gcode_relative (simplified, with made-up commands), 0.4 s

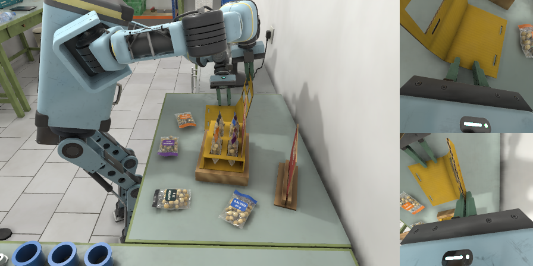R 549 -289 185, 17 -8 -98, 89 -42 19, 2. L 513 -169 18, -22 -68 -70, -95 30 0, 30. Base. Camera 28 -1054 605, 31 74 -60, 92 -39 -1

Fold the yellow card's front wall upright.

T1 G91 G1 X-19.2 Y8.6 Z-11.4 A-5.0 B-11.2 C0.5 S0.5
T2 G91 G1 X0.4 Y-0.1 Z-1.2 A0.0 B0.0 C0.0 S30.3
